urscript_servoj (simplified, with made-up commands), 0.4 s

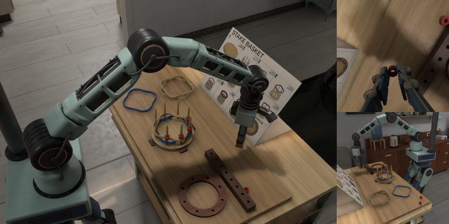R joints -12 51 -15 72 14 58 32, 643 42 940, 1 1 -100, -61 -79 -1, 17. Torso joints 397. Base. Camera 164 -657 1874, 21 68 -70, 96 -29 0
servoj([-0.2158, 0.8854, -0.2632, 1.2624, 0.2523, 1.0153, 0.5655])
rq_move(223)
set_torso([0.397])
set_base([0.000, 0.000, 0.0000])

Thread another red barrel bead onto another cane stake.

servoj([-0.3761, 0.7281, -0.2714, 1.4481, 0.2306, 0.9926, 0.6962])
rq_move(255)
